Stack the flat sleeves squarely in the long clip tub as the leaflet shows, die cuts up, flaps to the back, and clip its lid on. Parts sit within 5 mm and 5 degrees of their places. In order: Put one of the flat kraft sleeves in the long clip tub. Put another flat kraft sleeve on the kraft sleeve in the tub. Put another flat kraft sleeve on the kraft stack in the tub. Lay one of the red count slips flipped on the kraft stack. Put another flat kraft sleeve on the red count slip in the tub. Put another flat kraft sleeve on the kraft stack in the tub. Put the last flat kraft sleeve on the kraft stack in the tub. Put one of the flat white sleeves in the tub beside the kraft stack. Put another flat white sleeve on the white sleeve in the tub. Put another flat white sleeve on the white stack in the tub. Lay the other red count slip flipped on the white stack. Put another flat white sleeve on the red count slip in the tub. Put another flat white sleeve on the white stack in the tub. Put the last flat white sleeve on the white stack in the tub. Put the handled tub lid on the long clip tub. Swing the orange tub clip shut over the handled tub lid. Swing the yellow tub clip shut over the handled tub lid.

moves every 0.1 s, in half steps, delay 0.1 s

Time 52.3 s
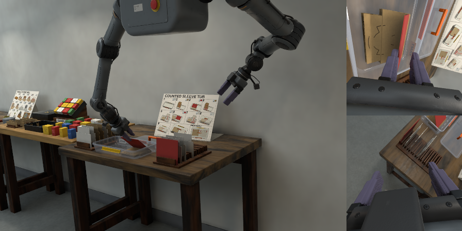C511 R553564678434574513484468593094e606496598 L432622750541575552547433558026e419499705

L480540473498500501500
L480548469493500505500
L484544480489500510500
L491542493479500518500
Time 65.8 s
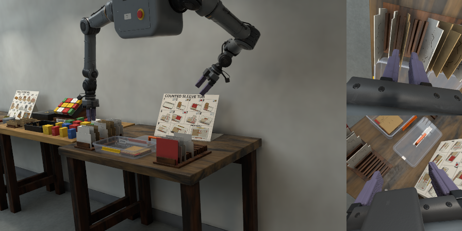C511 R530564765434574513482468593094e584496685 L363607811497600495561506579022e380465795

hold
L500520500501500502500
L499540498
L500546496
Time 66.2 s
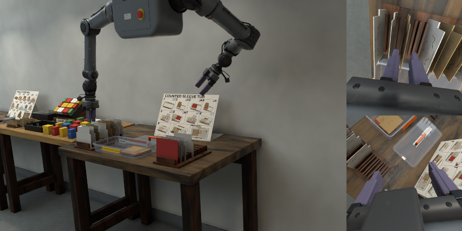C511 R529564765434574513482468593094e584496685 L363610811496600495561506579022e380467794

L497536499
L498520501
hold
hold
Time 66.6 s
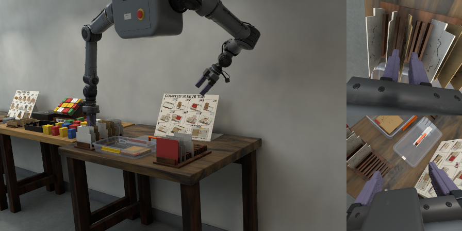C511 R530564765434574513482468593094e584496685 L362617811496600495561507579022e381475793

L500500500500500500478
hold
hold
hold
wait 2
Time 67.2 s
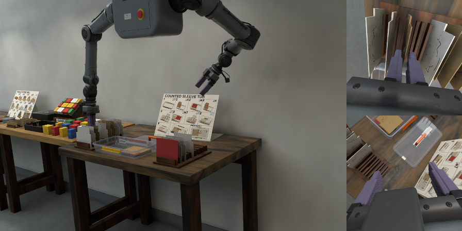C511 R530564765434574513482468593094e584496685 L362617811496600495561506579007e381476793

hold
hold
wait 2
L502476499
L504450500
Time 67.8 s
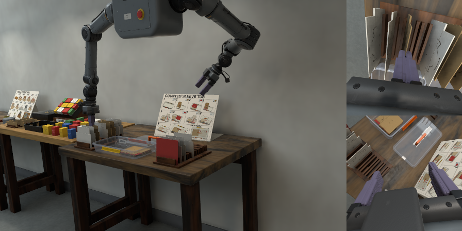C511 R530564765434574513482468593094e584496685 L363616810496600495561506579000e381476793

L515428494
L537424478500500500500
L564450455
L588480433
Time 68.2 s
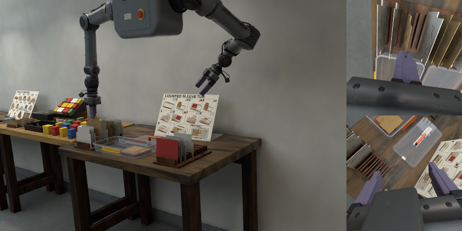C511 R529564765434574513483468593094e584496685 L368601807495600496560506579000e379459796

L603498420499500498500
L606500418505500496500
L605502414513500489500
L600502408523502481500
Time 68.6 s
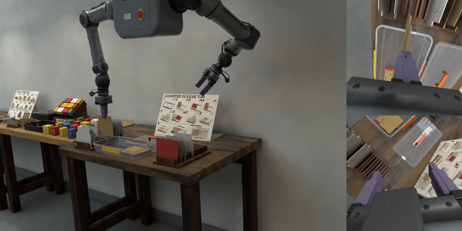C511 R530564765434574513482468593094e584496685 L391600790498600499561502579000e379455796

L593504410530502476500
L590508414535500472500
L590512414536502470500
L588516410538502469500
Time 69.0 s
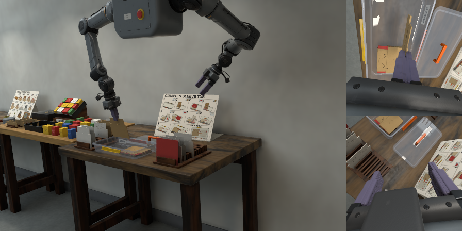C511 R530564765434574513482468593094e584496685 L412601771516596521559473576000e378467792

L582524416540500470500
L577532425542500470500
L558530444535502474500e511610381
L532522467525502482500e505562409
